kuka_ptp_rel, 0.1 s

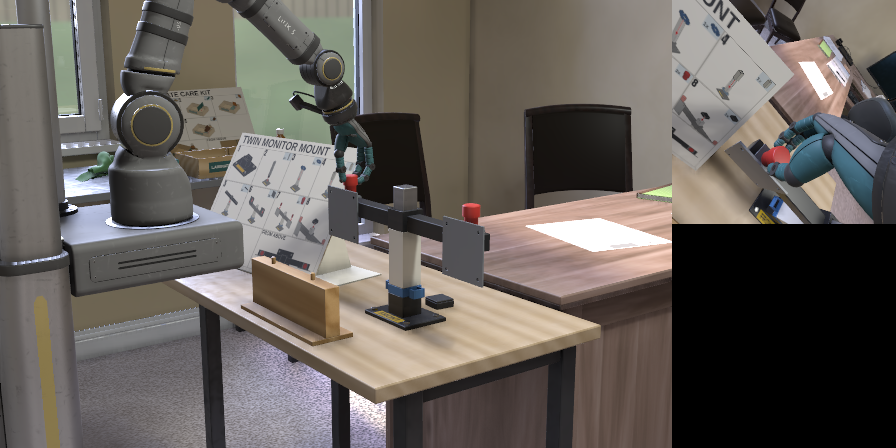R joints 13 9 13 123 0 23 -5, 454 12 228, -20 -2 -98, 98 7 -20, 20, tips 12 24 104, 21 56 105, 4 57 105. Torso joints 589. Base. Camera -487 -1387 514, 53 82 -22, 84 -55 -2

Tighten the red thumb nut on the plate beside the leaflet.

PTP_REL {A1 -2.83, A2 0.13, A3 -2.06, A4 -0.01, A5 -4.86, A6 0.40, A7 9.37}
GRIP(4.8)
